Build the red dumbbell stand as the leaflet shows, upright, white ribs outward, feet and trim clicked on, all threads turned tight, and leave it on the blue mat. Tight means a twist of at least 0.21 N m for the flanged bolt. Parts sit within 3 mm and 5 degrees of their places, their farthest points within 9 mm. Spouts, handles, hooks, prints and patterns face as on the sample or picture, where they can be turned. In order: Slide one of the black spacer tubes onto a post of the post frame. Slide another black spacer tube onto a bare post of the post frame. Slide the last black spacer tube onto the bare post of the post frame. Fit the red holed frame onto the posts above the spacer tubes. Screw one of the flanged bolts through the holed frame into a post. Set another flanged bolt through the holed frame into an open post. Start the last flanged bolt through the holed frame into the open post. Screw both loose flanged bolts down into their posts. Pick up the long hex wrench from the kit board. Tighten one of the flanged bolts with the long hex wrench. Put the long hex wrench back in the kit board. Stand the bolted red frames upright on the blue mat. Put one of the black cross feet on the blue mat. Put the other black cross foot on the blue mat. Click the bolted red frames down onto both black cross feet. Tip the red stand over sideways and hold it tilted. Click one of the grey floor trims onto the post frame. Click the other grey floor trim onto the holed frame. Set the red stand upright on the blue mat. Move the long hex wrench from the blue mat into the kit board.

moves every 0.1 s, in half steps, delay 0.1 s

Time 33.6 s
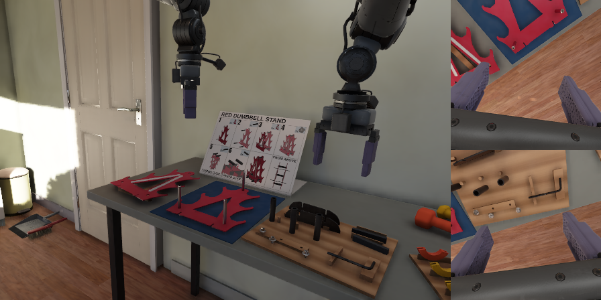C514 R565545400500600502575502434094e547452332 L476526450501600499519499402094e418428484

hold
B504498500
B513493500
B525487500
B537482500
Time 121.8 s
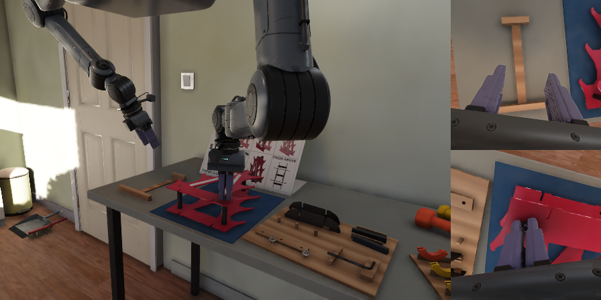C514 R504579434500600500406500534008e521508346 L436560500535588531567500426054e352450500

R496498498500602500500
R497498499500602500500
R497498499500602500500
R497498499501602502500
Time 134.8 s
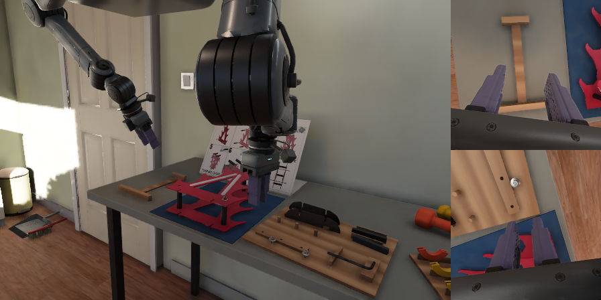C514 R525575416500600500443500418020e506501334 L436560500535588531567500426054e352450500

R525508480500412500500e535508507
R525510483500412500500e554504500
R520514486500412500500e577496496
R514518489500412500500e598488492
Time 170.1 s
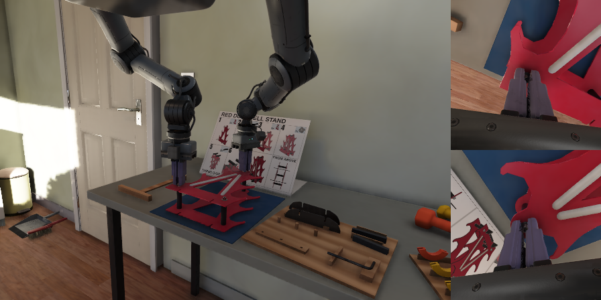C514 R521579498500600500411500454008e539492426 L468579457500600500589500455008e419482507

R500500500500604500500 L498500497500604500500
R500500500500606500500 L498500497500606500500
R500500500500606500500 L498500497500606500500
R498500501500604500500 L498500497501606502500
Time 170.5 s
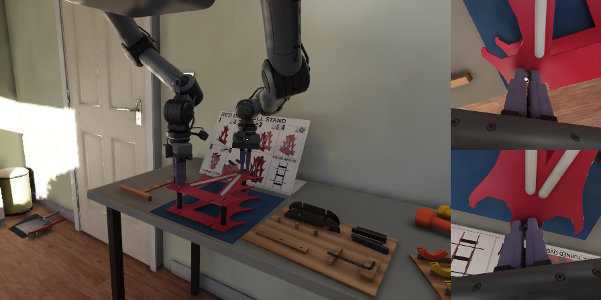C514 R521579498500600500405500532008e533498420 L468579456501600500529500404008e427476511

R498500501500604500500 L498500497501606502500e550464510
R498500501500604500500 L498500497500606500500
R498500501500604500500 L496500498500606500500e523484503
R498498501500606500500 L496500498501606502500e500502500
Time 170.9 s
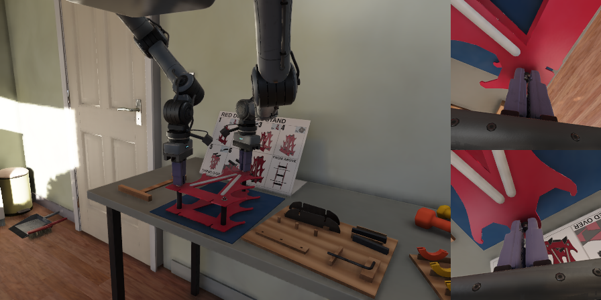C514 R521579498500600500458500591008e526503414 L468579456501600500451501413008e435469512

R498498501500606500500 L496500498501606502500e496506498
R498498501500604500500 L497500499501606502500e502500499
R498498501500604500500 L497500499501606502500e504498500
R499498503500604500500 L499498498501606502500
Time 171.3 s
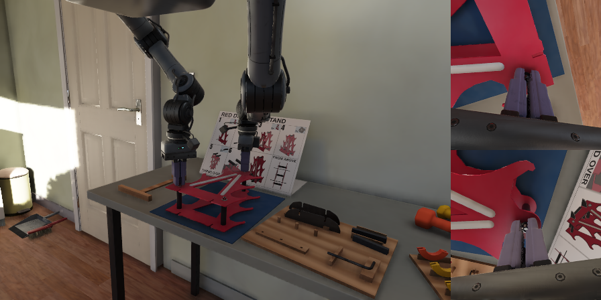C514 R521579497500600500537500593008e520506410 L468579456501600500403501475008e435469512

R499498503500600500500 L499498498501600502500
R499498503500574500500 L499498498500576500500
R499498503500544500500 L499498498500548500500
R499498503500522500500 L499498498500522500500
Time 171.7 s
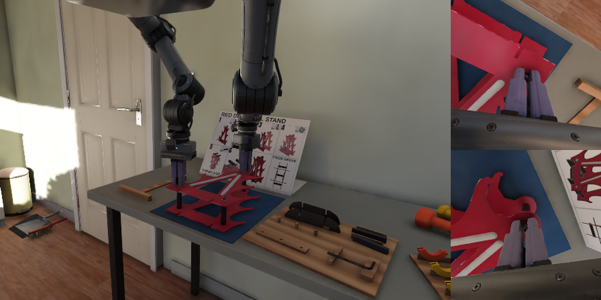C514 R521579497500600500582500558008e516506409 L468579456501600500406501533008e442464512

L499498498500506500500
hold
hold
R499498503500490500510 L499498498498492501510
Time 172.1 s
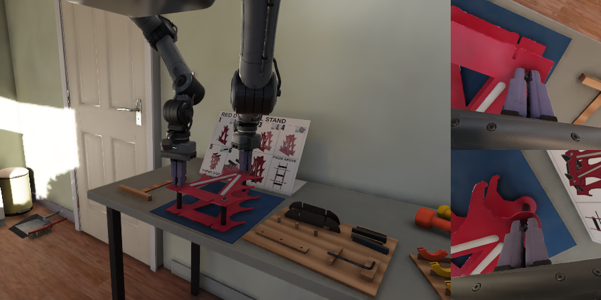C514 R521579497500600499584500555008e516506409 L468579456501600500407501536008e443464512

R499498503500480500508 L499498498498482501509
R499498503500466500500 L500498500500466500500
R499498503500448500500 L500498500500448500500
R499498503501424502500e522496505 L500498500500422500500
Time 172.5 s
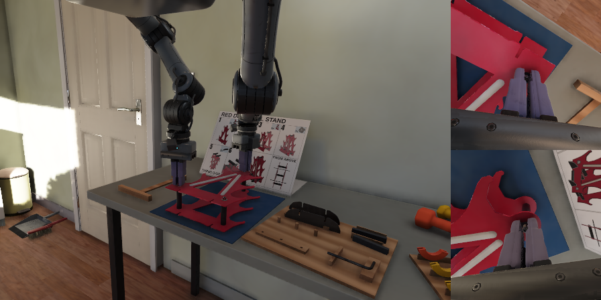C514 R521579498500600499567500574015e517506410 L467579456500600500401500512017e439466512

R500500500500404500500 L502500499500402500500
R501502497500394500500 L502502499500396500500
R499502498501394502500 L500502500500396500500
R502500499500394500500 L499500503500394500500
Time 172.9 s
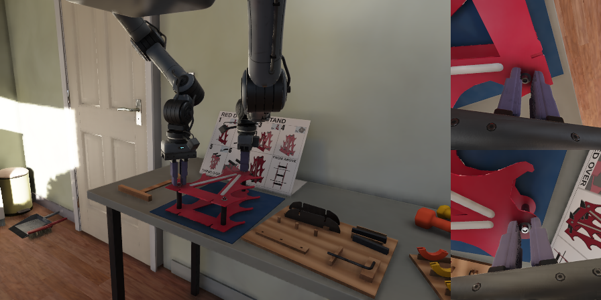C514 R520579498500600500497500600016e523504412 L467579456500600500420500440017e430474511

R500500500500394500500 L500500500500394500500
R498500501498396501500e532480530 L500500500500394500500
R500500500498396501500 L500500500500394500500
R503500501498396501500 L501500502500394500500
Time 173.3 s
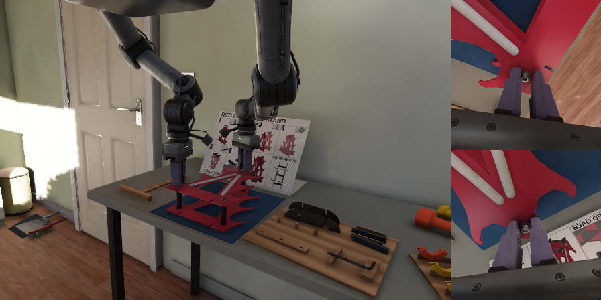C514 R521579498500600500425500566016e530501417 L467579456500600500489500401017e421481508

R499500498498396501500 L500500500500394500500
R499500498500396500500 L499500498500396500500
R502500499500396500500 L502500499500396500500
R502500499498396501500 L502500499500394500500
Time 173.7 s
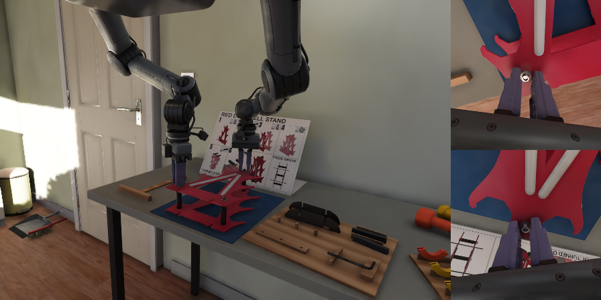C514 R520579498501600500400501492016e536495423 L468579456500600499564499423017e413487503

R501500502498396501500 L500500500500394500500
R500500500500394500500 L498500501501394502500
R500498500501394502500 L500500500501396502500
R500500500500396500500 L502500499500396500500
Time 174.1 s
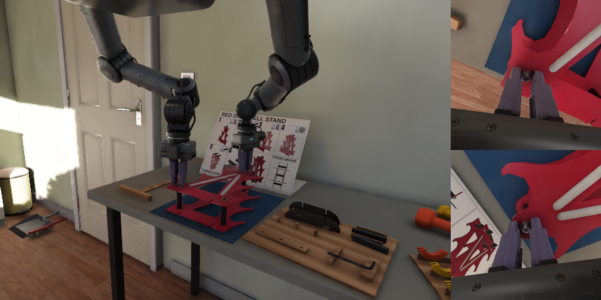C514 R520579498500600500437500422016e541490428 L467579456500600500600500493017e407493497

R501500502500396500500 L501500502502394499500
R498500501498394501500 L498500501500394500500
R502500499500394500500 L499500498500394500500
R500500500500396500500 L500500500500394500500
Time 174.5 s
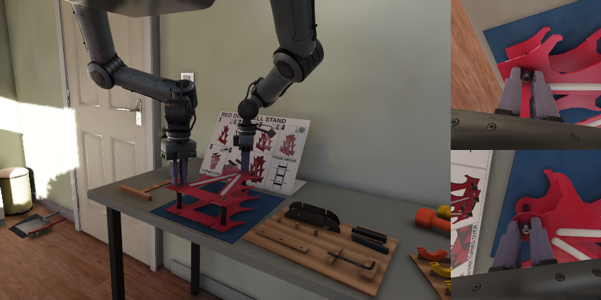C514 R521579498500600500513500401016e544484432 L467579456500600500574500568017e402498490

R500500500500396500500 L502500499500394500500
R498498501500394500500 L500500500500394500500
R500498500500394500500 L500500500500396500500
R500500500498394501500 L500500500500396500500
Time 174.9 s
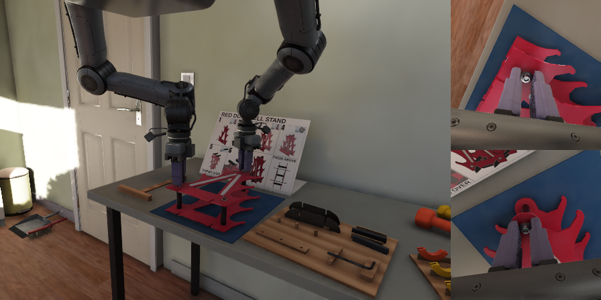C514 R521579498501600500581500441016e547479436 L467579456500600500502500600017e398502482

R500500500498396501500 L502500499500394500500
R498498501501396502500 L500500500500394500500e488516456
R500500500501400502500 L500502500500400500500
R502502499500424500500 L500502500500424500500
